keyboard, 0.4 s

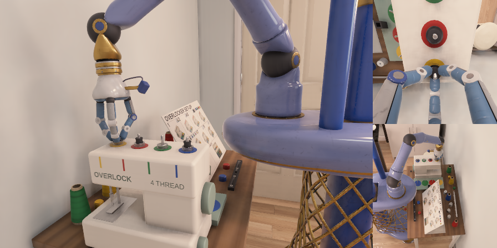R -180 151 550, 3 100 -6, -76 -2 -64, 12, tips 0 -14 146, 13 7 146, -12 7 146. Base. Camera 414, -1 23 97, 100 4 0

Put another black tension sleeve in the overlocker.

> a1 r5 z6 thumb 0 -13 5 index 16 10 8 middle -15 8 7
